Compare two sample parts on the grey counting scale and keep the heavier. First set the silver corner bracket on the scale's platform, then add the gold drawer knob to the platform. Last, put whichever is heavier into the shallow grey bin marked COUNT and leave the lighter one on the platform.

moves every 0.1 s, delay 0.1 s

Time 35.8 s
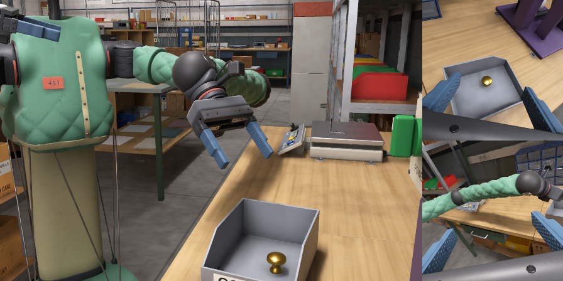C515 R424500467591527532531509405110e285572465 L517555421545563436418499442090e531543575

hold
hold
hold
hold
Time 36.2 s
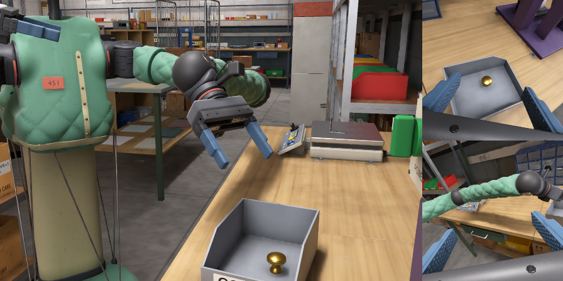C515 R424500467591527532531509405110e285572465 L517555421545563436418499442090e531543575

hold
hold
hold
hold
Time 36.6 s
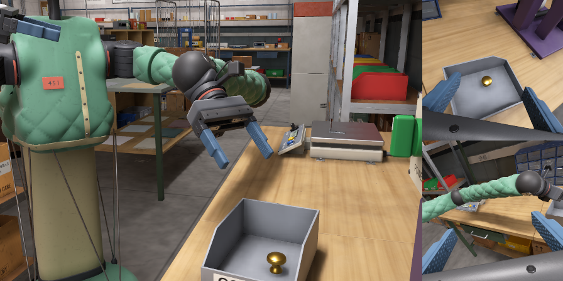C515 R424500467591527532531509405110e285572465 L517555421545563436418499442090e531543575

done
